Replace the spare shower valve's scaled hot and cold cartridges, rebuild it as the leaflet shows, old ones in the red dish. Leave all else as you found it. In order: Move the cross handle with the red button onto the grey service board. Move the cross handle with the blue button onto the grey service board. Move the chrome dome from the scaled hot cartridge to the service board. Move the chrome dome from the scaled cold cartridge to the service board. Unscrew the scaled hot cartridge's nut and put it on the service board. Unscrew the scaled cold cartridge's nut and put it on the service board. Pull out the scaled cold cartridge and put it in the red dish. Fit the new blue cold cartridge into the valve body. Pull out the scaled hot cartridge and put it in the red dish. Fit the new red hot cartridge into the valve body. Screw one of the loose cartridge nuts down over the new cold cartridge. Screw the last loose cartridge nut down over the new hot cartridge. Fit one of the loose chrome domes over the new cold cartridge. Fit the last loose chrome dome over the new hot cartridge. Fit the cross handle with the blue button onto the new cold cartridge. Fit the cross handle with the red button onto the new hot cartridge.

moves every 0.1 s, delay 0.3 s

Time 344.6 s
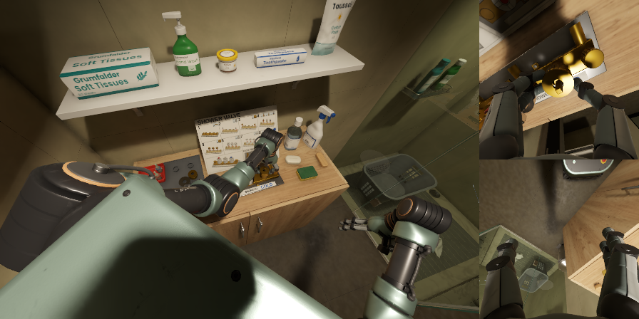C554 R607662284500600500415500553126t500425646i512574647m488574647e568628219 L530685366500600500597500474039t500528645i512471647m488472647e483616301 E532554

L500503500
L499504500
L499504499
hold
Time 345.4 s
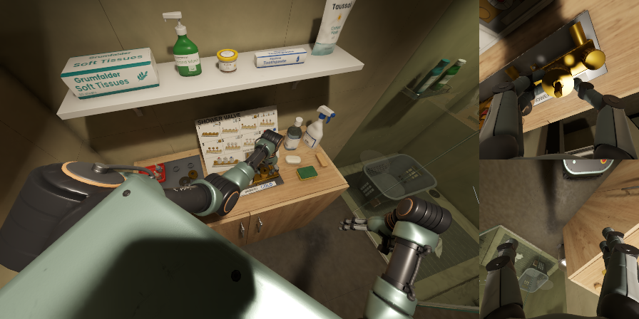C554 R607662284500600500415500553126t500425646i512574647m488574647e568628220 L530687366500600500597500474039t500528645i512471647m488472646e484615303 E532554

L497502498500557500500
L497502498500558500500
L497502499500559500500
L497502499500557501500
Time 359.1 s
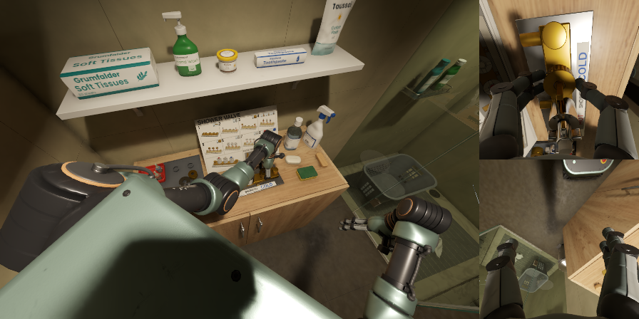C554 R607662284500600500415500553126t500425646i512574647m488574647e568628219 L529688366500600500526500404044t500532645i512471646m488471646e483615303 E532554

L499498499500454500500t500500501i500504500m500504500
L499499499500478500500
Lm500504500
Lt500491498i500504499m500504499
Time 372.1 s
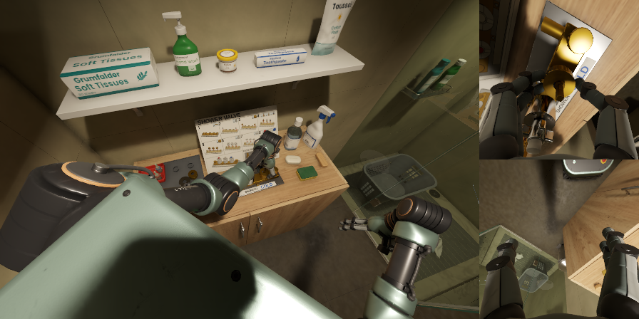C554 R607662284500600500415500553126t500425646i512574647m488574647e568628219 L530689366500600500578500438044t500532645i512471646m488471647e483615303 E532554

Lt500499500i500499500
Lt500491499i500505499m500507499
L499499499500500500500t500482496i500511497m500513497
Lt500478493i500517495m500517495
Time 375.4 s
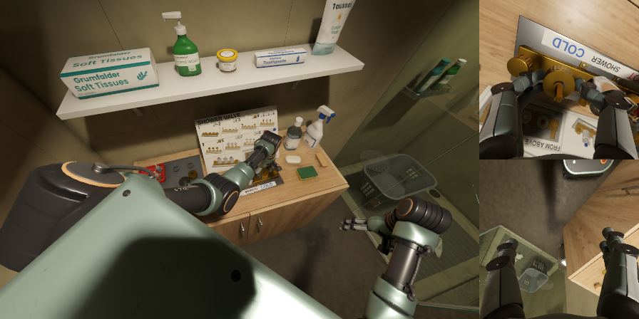C554 R607662284500600500415500553126t500425646i512574647m488574647e568628219 L530689366500600500420500440045t500532645i512471647m488470647e483615302 E532554

L499499499500444500500
L499498499500442500500
L499498499500443500500
L499499499500449500500t500495500m500505500
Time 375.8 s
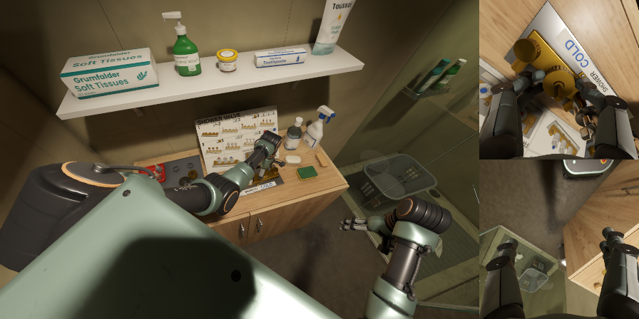C554 R607662284500600500415500553126t500425646i512574647m488574647e568628219 L530689366500600500463500407045t500532645i512471647m488470647e483615302 E532554

L499499499500470500500t500499500
Lt500499500i500502500m500501500
Lt500491497i500508498m500506498
Lt500482494i500514496m500512496
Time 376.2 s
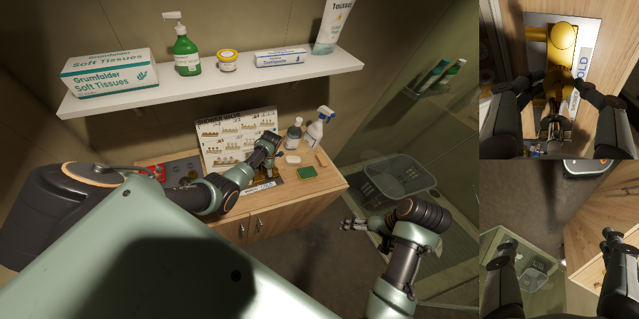C554 R607662284500600500415500553126t500425646i512574647m488574647e568628219 L530689366500600500540500408042t500530646i512470647m488472647e483615303 E532554

Lt500478493i500517496m500515496
L499498499501506500500i500516496m500515496
L499498499500523499500i500517496m500516496
L499498500500533499500
L499498500500523500500
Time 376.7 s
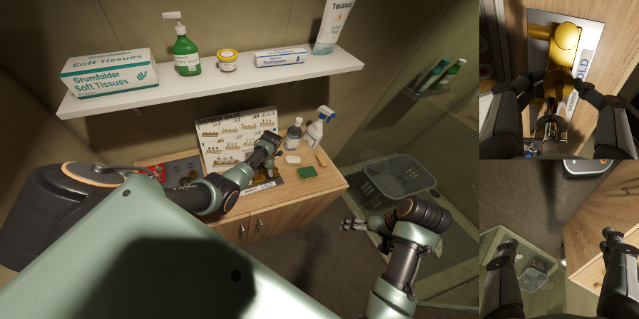C554 R607662284500600500415500553126t500425646i512574647m488574647e568628219 L529689366500600500540500408039t500529645i512472646m488473646e483615303 E532554

hold
hold
Lt500481494i500515496m500514496
Lt500491498i500507499m500506499
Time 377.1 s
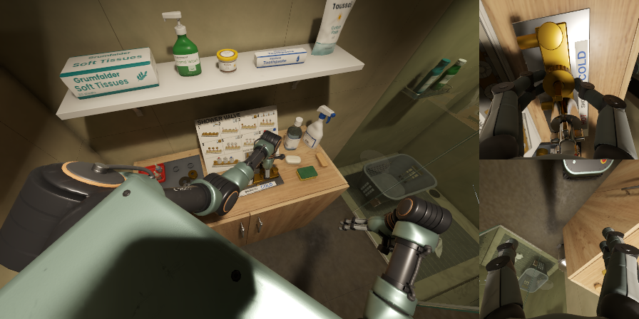C554 R607662284500600500415500553126t500425646i512574647m488574647e568628219 L529689366500600500508500400038t500529645i512473646m488474646e483615303 E532554

Lt500501500i500499500m500499500
Lt500502500i500498500m500498500
L500499499t500502500i500497500m500497500
Lt500502500i500497500m500497500
Lt500502500
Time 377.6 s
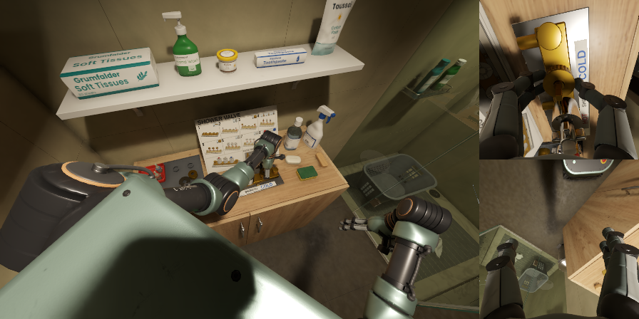C554 R607662284500600500415500553126t500425646i512574647m488574647e568628219 L529688366500600500508500400041t500531645i512471647m488472647e483615303 E532554

hold
Li500499500m500498500
Li500499500m500498500
Li500499500
Lt500501500i500499500
Lm500499500
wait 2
L499489499
L499478499
L499469499
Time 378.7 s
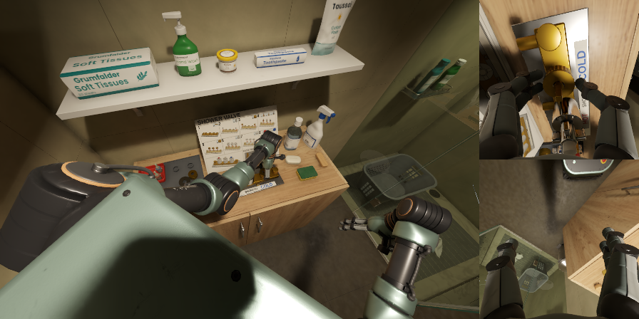C554 R607662284500600500415500553126t500425646i512574647m488574647e568628219 L530689366500600500507500400049t500534645i512467646m488467647e483615303 E532554

L498466498t500502500i500498500m500498500
L495470497
L489478496i500498500
L481486494500498500500
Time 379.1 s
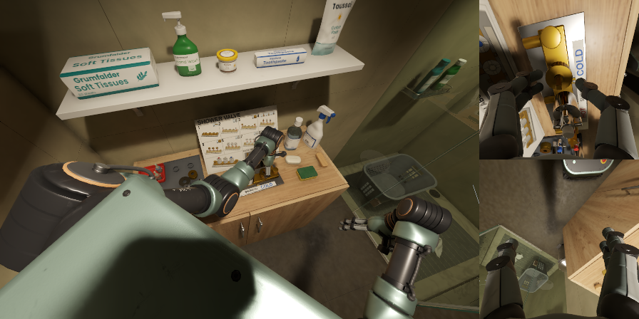C554 R607662284500600500415500553126t500425646i512574647m488574647e568628219 L530679366500600500507500400050t500534645i512467646m488467647e483616301 E532554

L473491491500496500500
L462495488500491500500
L454498485500487500500
L450499483499483500500
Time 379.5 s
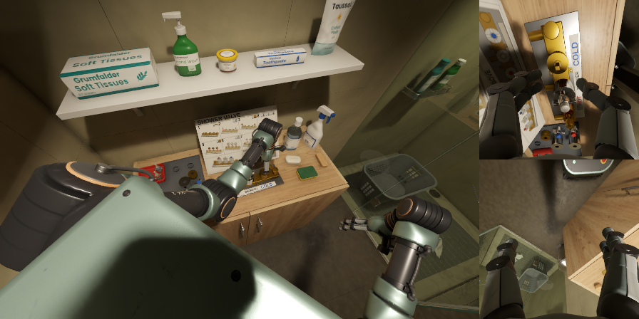C554 R607662284500600500415500553126t500425646i512574647m488574647e568628219 L525671365500600500508500400053t500536645i512466646m488466646e480618298 E532554

L449500483499480500500
L450500484499479501500
L453500486500479501500
L458501489500481500500
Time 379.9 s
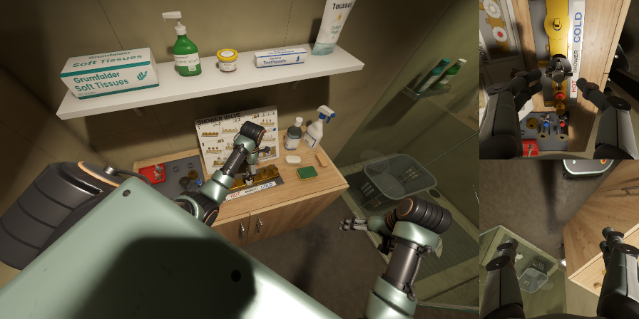C554 R607662284500600500415500553126t500425646i512574647m488574647e568628219 L507670359501600500526500403053t500536645i512465646m488466646e466626292 E532554

L461502493500482500500
L464503497499483500500
L465505500499483500500
L465507504500483500500
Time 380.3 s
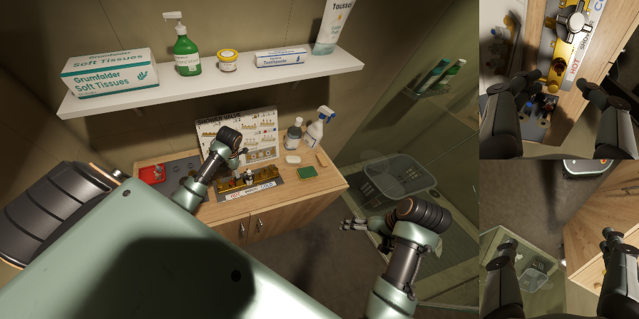C554 R608662284500600500415500553126t500425646i512574647m488574647e568628220 L488670353500600501554500416053t500536645i512465646m488466646e445628288 E532554

L465508507500483500500
L464509511500483500500
L462511515500482500500
L459514518500481500500
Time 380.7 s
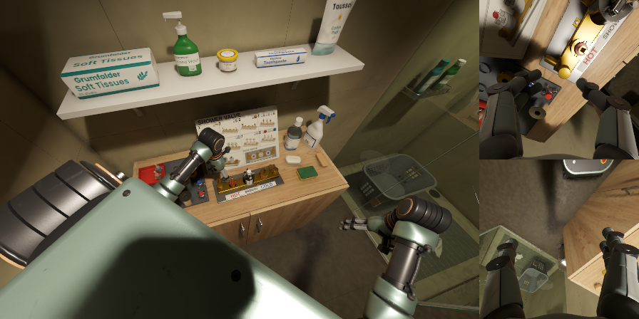C554 R608662284500600500415500553126t500425646i512574647m488574647e568628220 L471673354500600500576500435053t500536645i512465646m488466646e422622290 E532554

L456515520500480500500
L457515520500482500500
L461513518501486500500
L469510514501490500500
